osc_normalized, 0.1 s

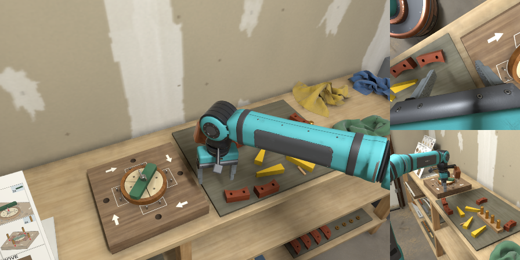R 391 411 970, 0 1 -100, -5 100 1, 86. Camera -212 538 1710, 74 -8 -67, -11 -99 -1

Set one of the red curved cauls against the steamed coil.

[-0.024, -0.093, -0.057, -0.012, 0.000, 0.010, -0.57]
